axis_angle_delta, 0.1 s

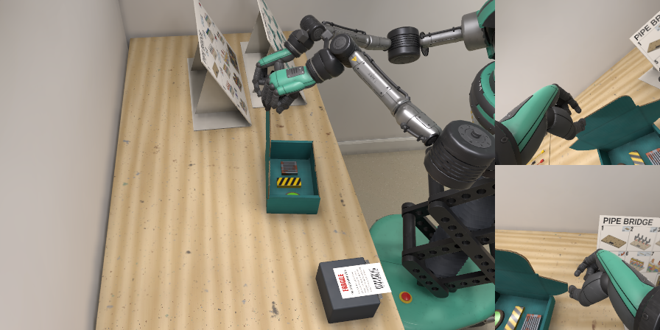R 669 9 194, -2 52 -85, 100 2 -1, 10, tips 15 29 123, 16 65 124, 7 44 73, -10 40 65, -21 39 59. L 617 197 302, 21 8 -97, -95 -23 -23, 4, tips 16 -32 123, 16 -60 124, 6 -43 73, -10 -40 65, -21 -39 59. Base. Camera 499 1038 1001, 14 -67 -73, -97 -23 2

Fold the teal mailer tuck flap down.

right position: 0.2 0.0 0.1; rotation: 0.47 -0.55 -0.69 0.6; gripper: 1.4; thumb: 0.0 -0.4 0.1; index: 0.0 0.5 0.1; middle: 0.0 0.0 0.1; ring: 0.0 0.0 0.1; little: 0.0 0.0 0.1
left position: 1.1 -0.5 -0.4; rotation: -0.49 -0.63 -0.60 2.2; gripper: 1.6; thumb: -0.1 0.8 0.2; index: -0.1 -0.9 0.2; middle: 0.0 0.0 0.2; ring: 0.0 0.0 0.1; little: 0.0 0.0 0.1
base: 0.0 0.0 0.0
